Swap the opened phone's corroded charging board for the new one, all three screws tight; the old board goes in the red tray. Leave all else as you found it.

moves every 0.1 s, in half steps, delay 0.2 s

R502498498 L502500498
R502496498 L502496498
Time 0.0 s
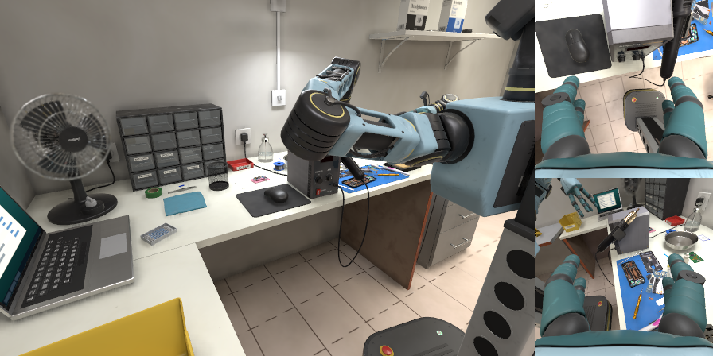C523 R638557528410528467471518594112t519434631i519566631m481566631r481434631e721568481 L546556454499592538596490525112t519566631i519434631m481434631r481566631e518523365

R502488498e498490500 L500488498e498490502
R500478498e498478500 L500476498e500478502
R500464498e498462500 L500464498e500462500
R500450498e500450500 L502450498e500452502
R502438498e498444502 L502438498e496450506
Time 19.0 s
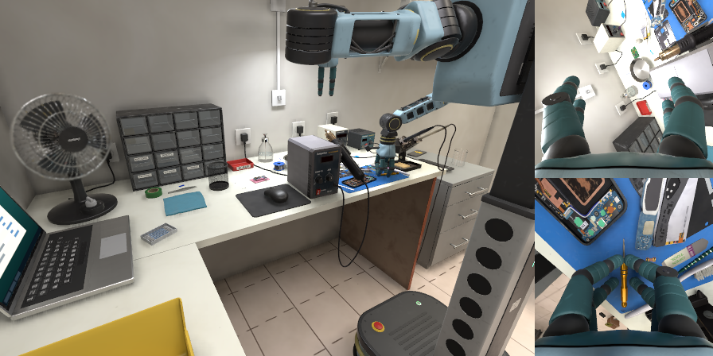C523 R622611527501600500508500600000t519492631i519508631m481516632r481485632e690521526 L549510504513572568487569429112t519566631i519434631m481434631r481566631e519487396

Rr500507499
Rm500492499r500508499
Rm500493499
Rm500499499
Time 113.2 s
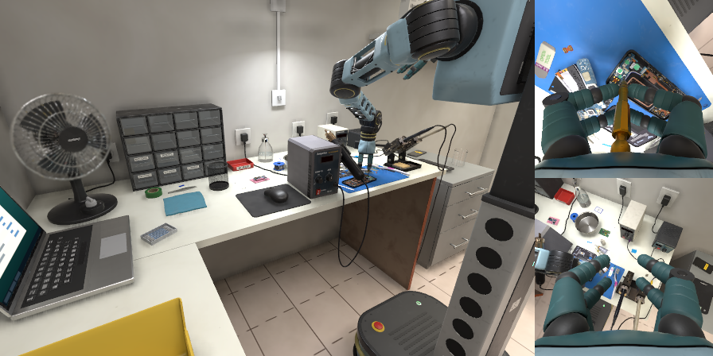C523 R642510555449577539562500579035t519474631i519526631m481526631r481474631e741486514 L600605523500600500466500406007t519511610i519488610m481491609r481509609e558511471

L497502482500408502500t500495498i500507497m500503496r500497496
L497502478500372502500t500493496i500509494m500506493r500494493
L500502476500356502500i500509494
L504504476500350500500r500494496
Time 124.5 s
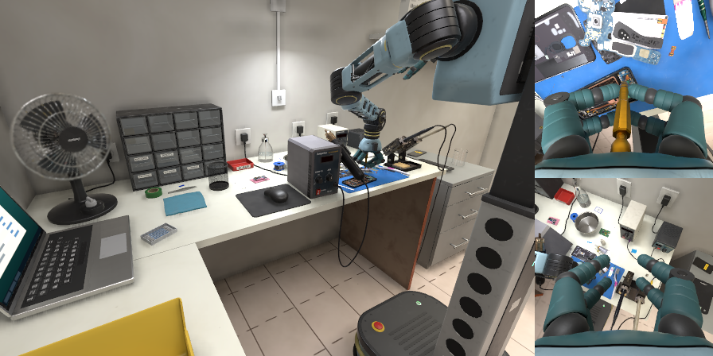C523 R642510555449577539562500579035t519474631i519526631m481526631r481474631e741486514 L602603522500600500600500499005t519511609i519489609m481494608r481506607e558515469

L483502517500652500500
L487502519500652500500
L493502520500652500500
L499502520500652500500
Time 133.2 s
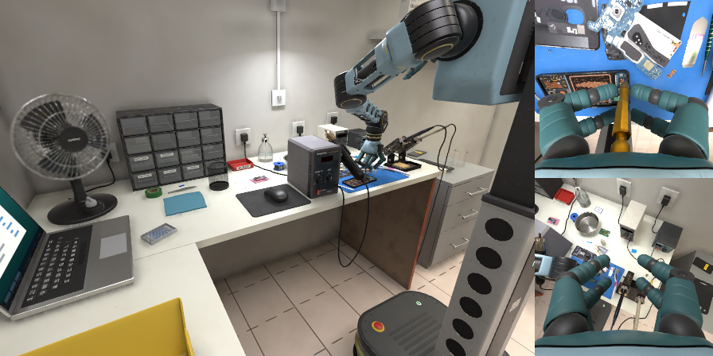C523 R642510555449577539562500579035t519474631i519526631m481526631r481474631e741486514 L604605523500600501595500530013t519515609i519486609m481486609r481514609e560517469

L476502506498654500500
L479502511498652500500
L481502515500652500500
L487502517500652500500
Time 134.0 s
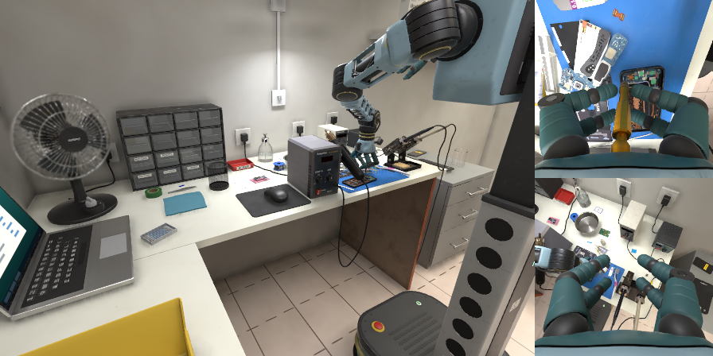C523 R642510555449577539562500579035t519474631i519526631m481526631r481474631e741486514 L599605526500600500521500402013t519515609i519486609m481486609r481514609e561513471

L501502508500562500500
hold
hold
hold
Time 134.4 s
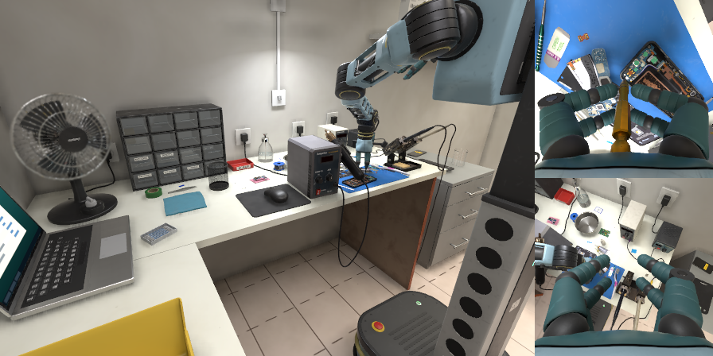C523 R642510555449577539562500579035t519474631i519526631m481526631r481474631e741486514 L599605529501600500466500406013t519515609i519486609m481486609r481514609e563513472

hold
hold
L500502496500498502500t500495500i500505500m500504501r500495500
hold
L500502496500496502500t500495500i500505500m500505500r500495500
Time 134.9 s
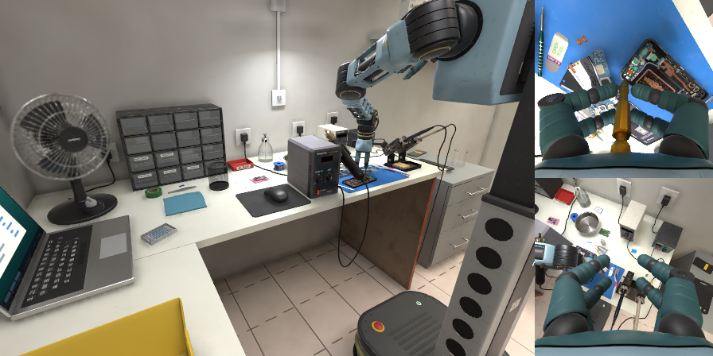C523 R642510555449577539562500579035t519474631i519526631m481526631r481474631e741486514 L599605529501600500464500407012t519514609i519486609m481486609r481514609e563513472

L498502496500496500500t500500499i500500499m500505500r500495500
L498502496500496500500t500501499m500505500r500495500
L498502496500490500500i500500499m500505500r500495500
L497502488500452500500t500498499i500504498m500501498r500499498
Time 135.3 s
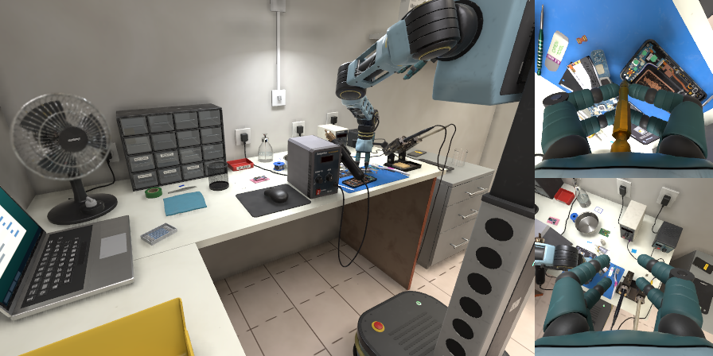C523 R642510555449577539562500579035t519474631i519526631m481526631r481474631e741486514 L599605529500600500466500406008t519512609i519488610m481492609r481507609e563513472

L497502482500408500500t500495498i500507496m500503496r500497496
L498502476500372500500t500493497i500509495m500506494r500494494
L502502472500356500500i500509495
L506502474500350500500
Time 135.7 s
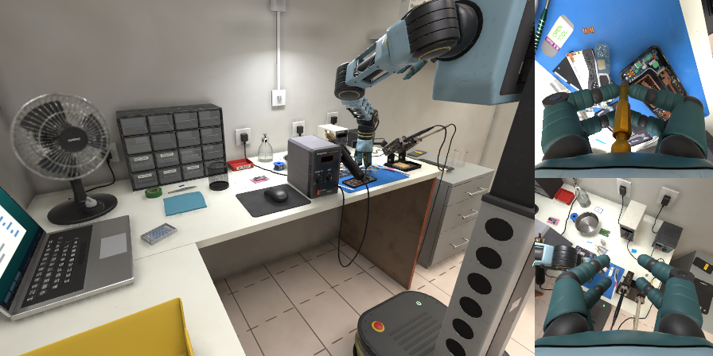C523 R642510555449577539562500579035t519474631i519526631m481526631r481474631e741486514 L599605527500600500503500400005t519511609i519489609m481494608r481506608e561513472

L510502475500348500500i500509494
L515502477500348500500
L519502481500348500500t500495496
L521502485500348500500
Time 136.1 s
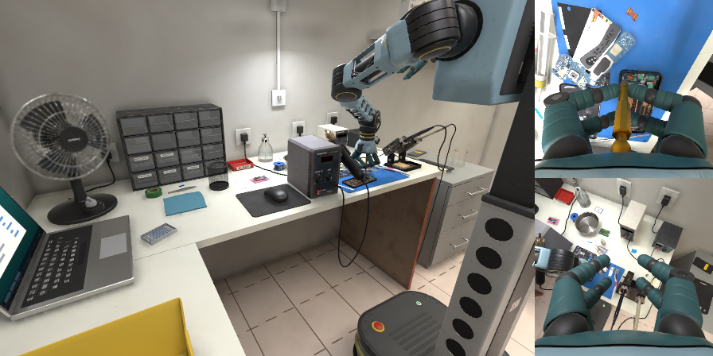C523 R642510555449577539562500579035t519474631i519526631m481526631r481474631e741486514 L600605524500600500568500427004t519510609i519490609m481494607r481506607e559514470

L523502490498348500500
L524502496500348500500e520528493
L524502500500348500500
L522502507500348500500
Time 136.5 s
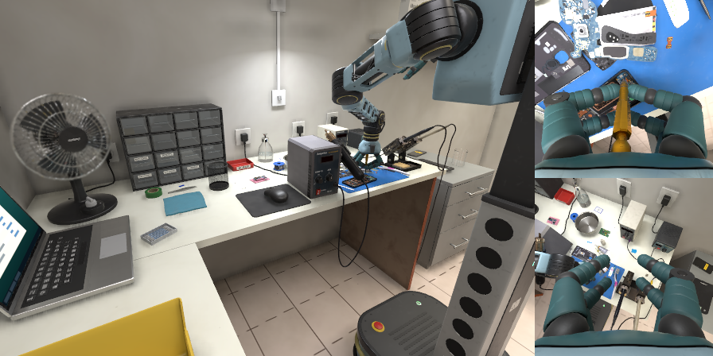C523 R642510555449577539562500579035t519474631i519526631m481526631r481474631e741485514 L603605522500600500599500511004t519510609i519490609m481494607r481506607e560517469

L521502511500348500500
L517502515500346500500
L513502517500346500500
L507502520500348500500
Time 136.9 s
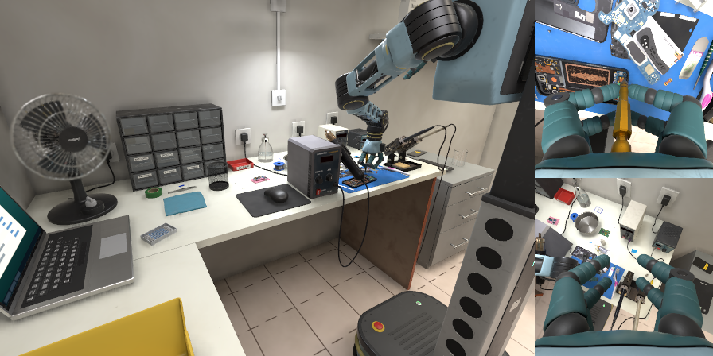C523 R642510555449577539562500579035t519474631i519526631m481526631r481474631e741485514 L607605523500600500568500574004t519510609i519490609m481494607r481506607e562520468

L503502520500348500500
L497502522500348500500
L493502520500348500500
L489502519500348500500
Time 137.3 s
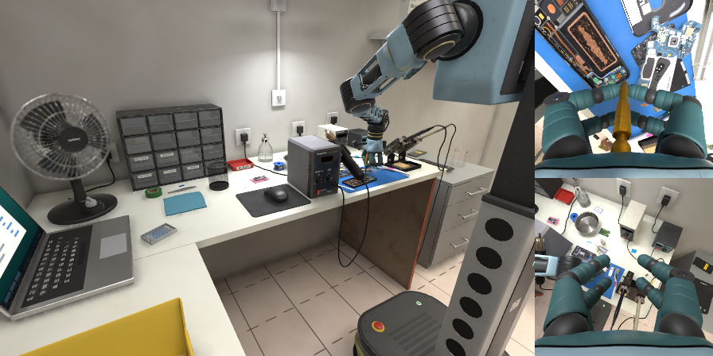C523 R642510555449577539562500579035t519474631i519526631m481526631r481474631e741485514 L608605527500600500481500598004t519510609i519490609m481494607r481506607e568523468

L483502515500348500500
L481502511500348500500
L479502509500348500500
L474502504500348500500
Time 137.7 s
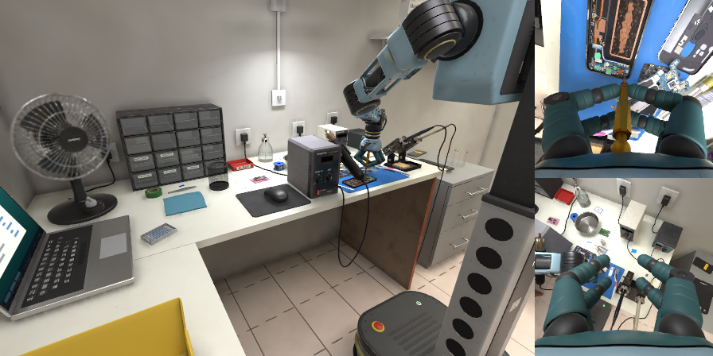C523 R642510555449577539562500579035t519474631i519526631m481526631r481474631e741485514 L606605530500600500421500561004t519510609i519490609m481494607r481506607e570524468

L476502500500354500500
L480502497500392502500
hold
hold
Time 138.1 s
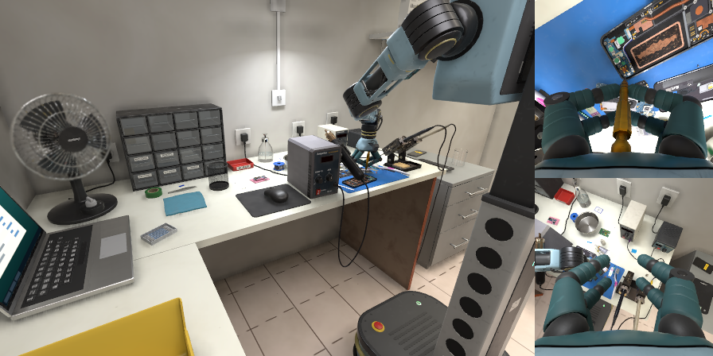C523 R642510555449577539562500579035t519474631i519526631m481526631r481474631e741485514 L603605532500600499402500478004t519510609i519490609m481494607r481506607e570526467

L498502496502492500500
hold
hold
hold
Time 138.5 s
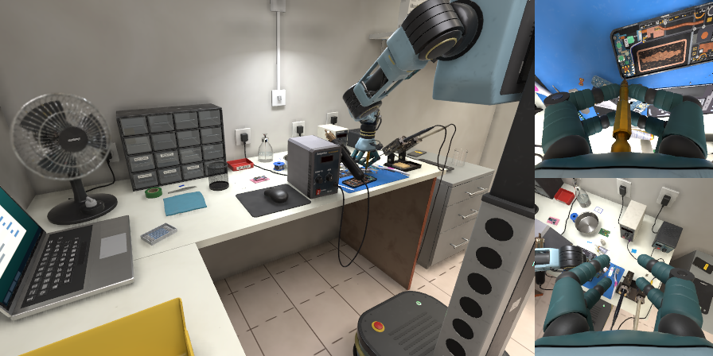C523 R642510555449577539562500579035t519474631i519526631m481526631r481474631e741485514 L602605532500600500405500467004t519510609i519490609m481494607r481506607e570526466

hold
Lt500496497i500506495m500504497r500496497
L500502496500502500500t500499499i500502498m500501499r500499499
L500502496500504500500t500501500i500499500m500499500r500501500
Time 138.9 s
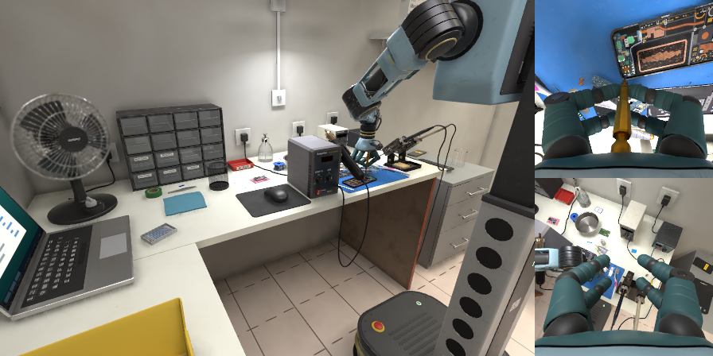C523 R642510555449577539562500579035t519474631i519526631m481526631r481474631e741485514 L602605532500600500406500467004t519510609i519490609m481494607r481506607e570526466

L500502496500512500500t500503500i500497500m500497500r500503500
L506502498500548500500t500504500i500496500m500496500r500504500
L514502497500592500500
L520502495500628500500t500501500m500496500r500505500
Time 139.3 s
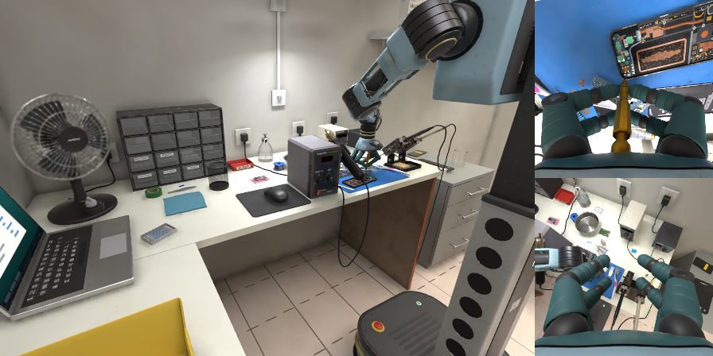C523 R642510555449577539562500579035t519474631i519526631m481526631r481474631e741485514 L602605531500600500404500471009t519513609i519487609m481492608r481508608e570526466

L522502493502644500500m500496501r500504501
L521502487502650500500r500504501
L519502483500652500500m500497501
L515502479500654500500i500501500
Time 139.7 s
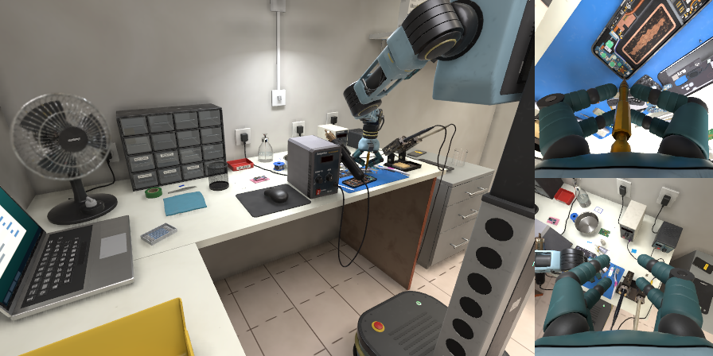C523 R642510555449577539562500579035t519474631i519526631m481526631r481474631e741485514 L606605531500600500410500544013t519514609i519485609m481487608r481513608e571524468

L512502475500654500500
L506502474500654500500
L502502472500652498500
L496502472500652498500
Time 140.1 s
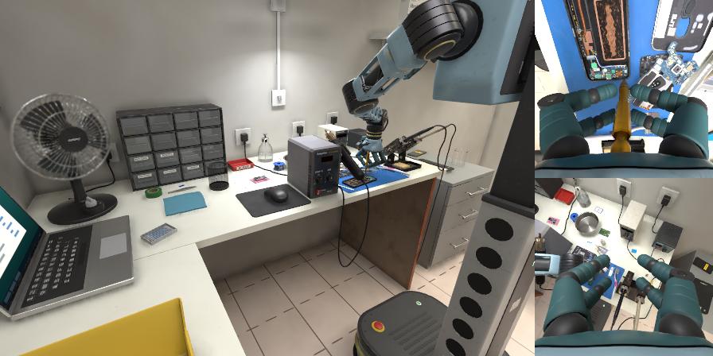C523 R642510555449577539562500579035t519474631i519526631m481526631r481474631e741485514 L608605528499600500472500596012t519514609i519486609m481486609r481514609e568522468

L492502474500652498500
L484502477500652500500
L483502479500652500500
L479502481498652500500
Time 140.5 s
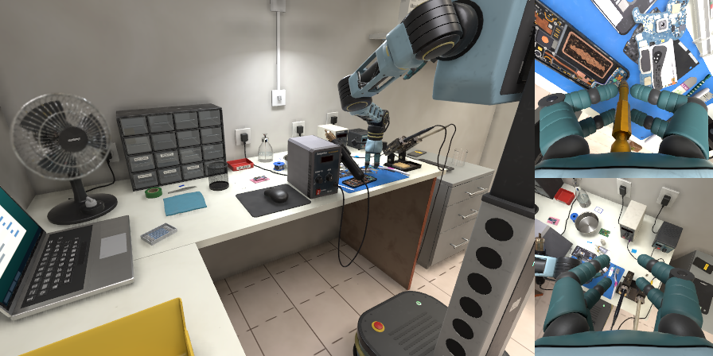C523 R642510555449577539562500579035t519474631i519526631m481526631r481474631e741485514 L607605525500600500543500590012t519514609i519486609m481485609r481514609e565521468

L477502485498654500500
L475502492498654500500
L474502496500654500500
L474502502500652500500
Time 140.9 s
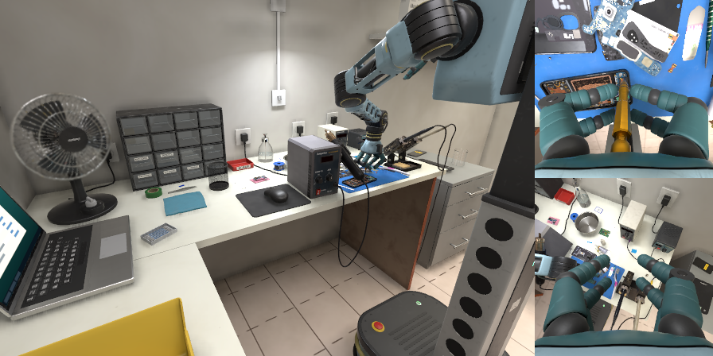C523 R642510555449577539562500579035t519474631i519526631m481526631r481474631e741485514 L604605522500600500598500519012t519514609i519486609m481485609r481514609e560517469

L476502506500652500500
L479502511498652500500
L481502515498652500500
L485502517498652500500
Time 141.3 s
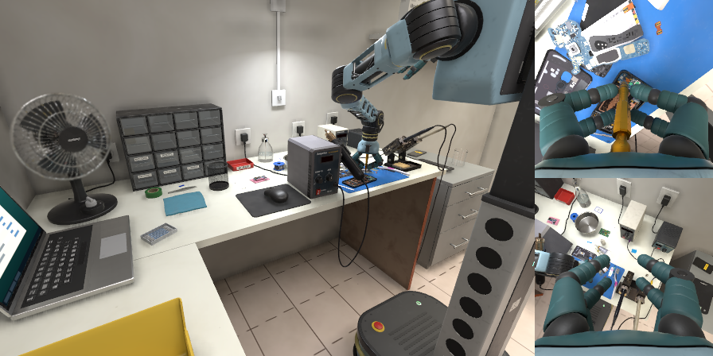C523 R642510555449577539562500579035t519474631i519526631m481526631r481474631e741485514 L601605523500600501581500441012t519514609i519486609m481485609r481514609e559514470

L489502519500654500500
L495502520500654500500
L499502520500646500500
L501502514500606500500
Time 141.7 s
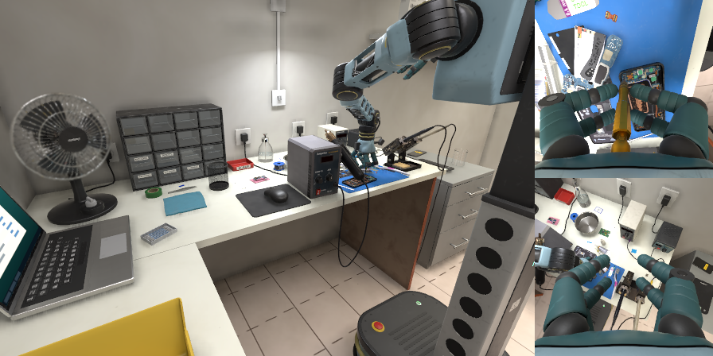C523 R642510555449577539562500579035t519474631i519526631m481526631r481474631e741485514 L599605527500600500511500401012t519514609i519486609m481485609r481514609e561513471

L501502508500562500500
hold
hold
hold
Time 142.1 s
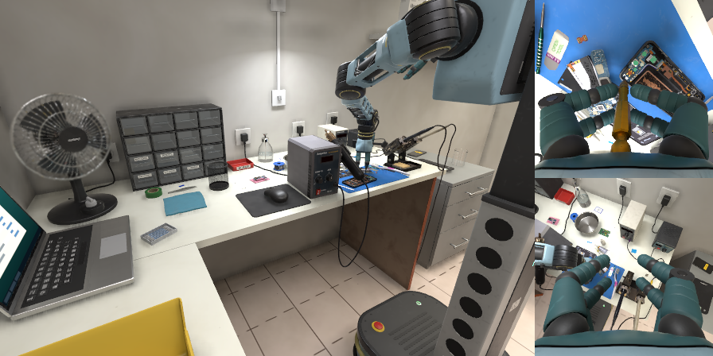C523 R642510555449577539562500579035t519474631i519526631m481526631r481474631e741485514 L599605529501600500466500406012t519514609i519486609m481485609r481514609e563512472

hold
L500502496500498502500t500495500i500505499m500505500r500496500
Li500505499
L500502496500496502500t500495500i500505500r500495500
Lt500501500i500499500m500505500r500495500
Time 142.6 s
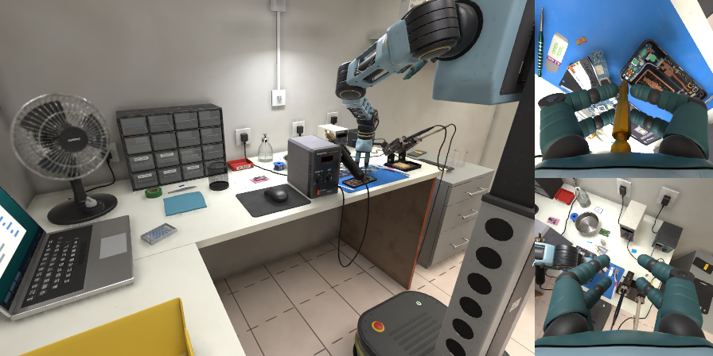C523 R642510555449577539562500579035t519474631i519526631m481526631r481474631e741485514 L599605529500600500465500406009t519512609i519487609m481487609r481513609e563512472

L498504496500496500500m500505500r500496500
L498504496500490500500r500495500
L497502490500452500500t500498499i500503498m500500499r500500499
L497502482500408500500t500496498i500506497m500502497r500497497
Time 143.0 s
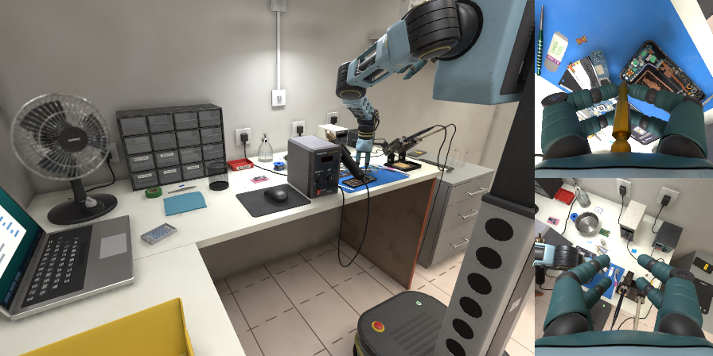C523 R642510555449577539562500579035t519474631i519526631m481526631r481474631e741485514 L599605529500600500467500406009t519512609i519487610m481493609r481508609e563512472

L498502476500372502500t500494497i500509495m500505495r500495495
L502502474500356500500t500494496i500509494m500506495r500494495
L506502474500350502500m500506496
L510502475500348500500i500508495r500495497
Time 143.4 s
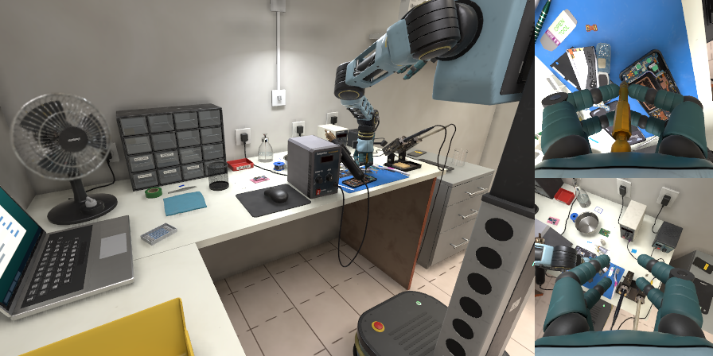C523 R642510555449577539562500579035t519474631i519526631m481526631r481474631e741485514 L599605526500600500513500401005t519511609i519489609m481494607r481506607e560513471

L515502479500348500500t500495497e495520488
L519502483500348500500
L521502487500348500500
L521502491500348500500
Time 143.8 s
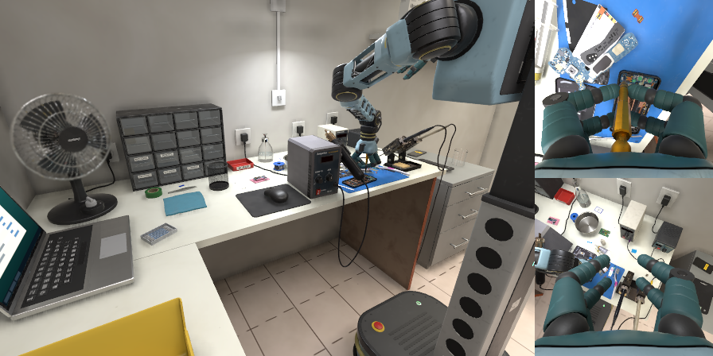C523 R642510555449577539562500579035t519474631i519526631m481526631r481474631e741485514 L601605523500600500582500442005t519510609i519489609m481494607r481506607e559515469

L522502497500348500500
L522502503500348500500
L520502507500348500500
L519502511500348500500
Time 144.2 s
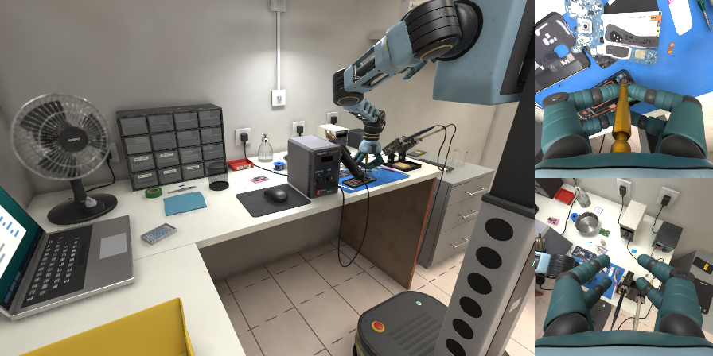C523 R642510555449577539562500579035t519474631i519526631m481526631r481474631e741485514 L604605522500600500598500521005t519510609i519489609m481494607r481506607e560518469

L517502513500348500500
L511502517500346500500
L507502520500346500500
L501502522500348500500
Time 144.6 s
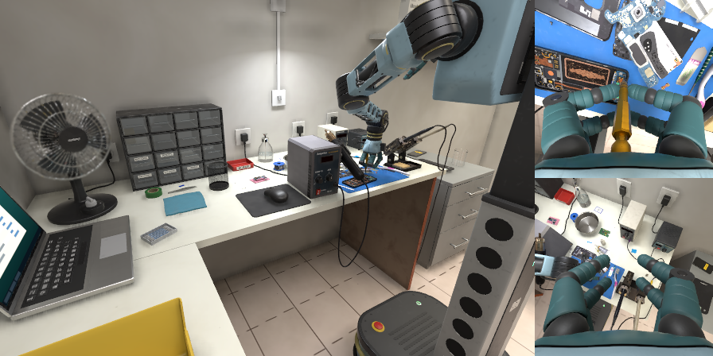C523 R642510555449577539562500579035t519474631i519526631m481526631r481474631e741485514 L607605524500600500560500580005t519510609i519489609m481494607r481506607e563520468

L497502520500348500500
L493502520500348500500
L489502517500348500500
L485502515500348500500
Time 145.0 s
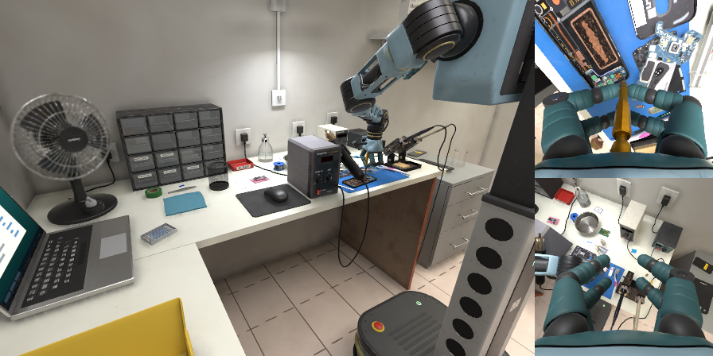C523 R642510555449577539562500579035t519474631i519526631m481526631r481474631e741485514 L608605528500600500481500598005t519510609i519489609m481494607r481506607e568522469

L479502511500348500500
L478502507500348500500
L476502504500348500500
L476502500502354500500
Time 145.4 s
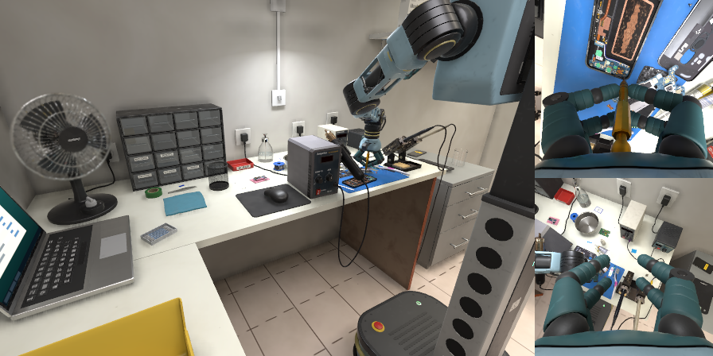C523 R642510555449577539562500579035t519474631i519526631m481526631r481474631e741485514 L605605531500600500410500543005t519510609i519489609m481494607r481506607e570524468

L482502497502392500500
hold
L494502496500474500500
hold
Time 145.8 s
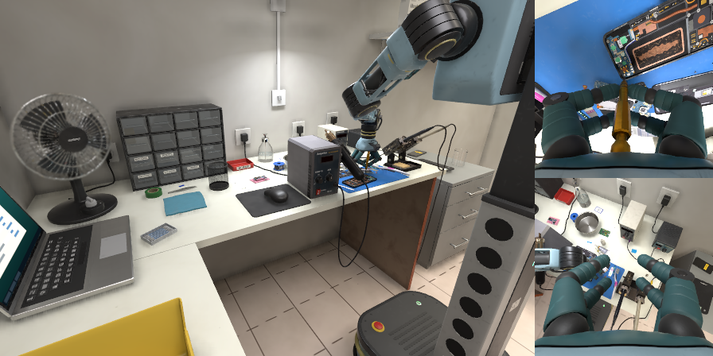C523 R642510555449577539562500579035t519474631i519526631m481526631r481474631e741485514 L602605531500600500404500473005t519510609i519489609m481494607r481506607e569526466

hold
hold
L500498498
hold
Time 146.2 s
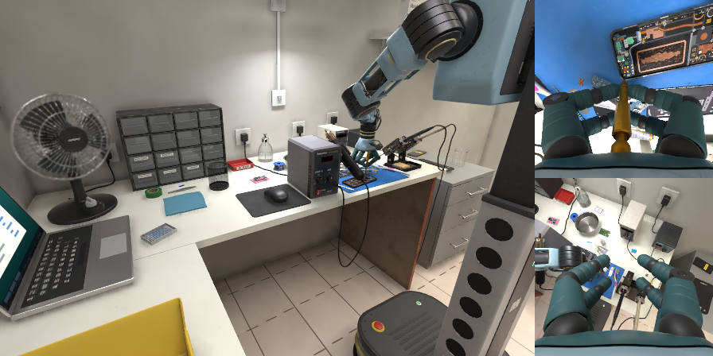C523 R642510555449577539562500579035t519474631i519526631m481526631r481474631e741485514 L602605531500600500406500467005t519510609i519489609m481494607r481506607e569526466

hold
hold
L498502496500502500500t500496497i500507495m500504497r500496497
Lt500498499i500503498m500502499r500498499
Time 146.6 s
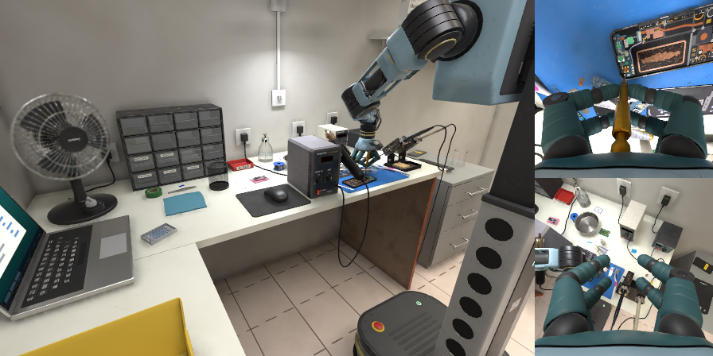C523 R642510555449577539562500579035t519474631i519526631m481526631r481474631e741485514 L602605531500600500406500467005t519510609i519489609m481494607r481506607e569526466

L500504496500504500500t500501500i500499500m500499500r500501500
L500502498502510500500t500503500i500497500m500497500r500504500
L508502497502548500500t500504500i500496500m500495500r500505500
L514502499502592500500m500497500r500503500
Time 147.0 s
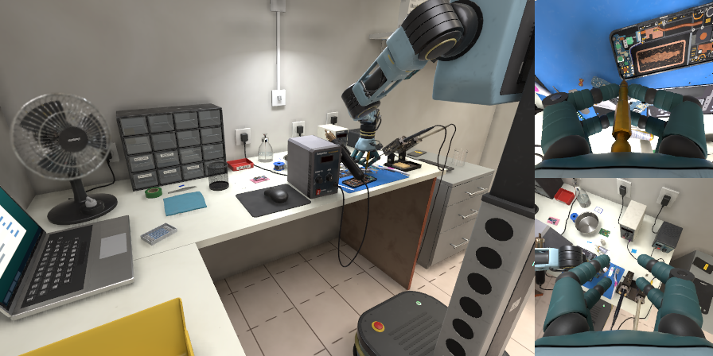C523 R642510555449577539562500579035t519474631i519526631m481526631r481474631e741485514 L602605531500600499405500468007t519511609i519488609m481493608r481507608e569525466

L520502495500628500500t500501500i500498500m500496500r500504500
L522502493500644500500i500500499m500496501r500504501
L519502487500650500500i500501500
L519502485500652500500
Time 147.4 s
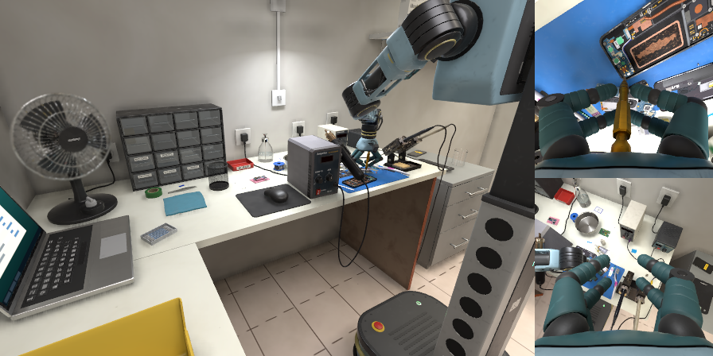C523 R642510555449577539562500579035t519474631i519526631m481526631r481474631e741485514 L604605531500600500401500515014t519514609i519485609m481489608r481511608e570524468

L515504479500654500500
L513502477500654500500m500499501r500501501
L506502474500654500500
L502502474500652498500
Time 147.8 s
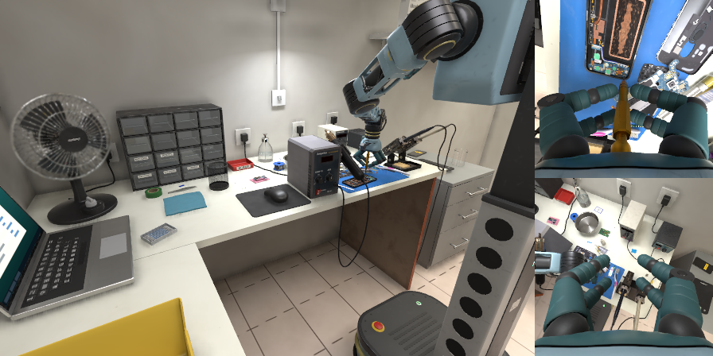C523 R642510555449577539562500579035t519474631i519526631m481526631r481474631e741485514 L607605530500600500436500576012t519514609i519485609m481486608r481514608e570523469

L496502472500652498500
L492502472500652498500
L486504475500652500500
L485502479500652500500
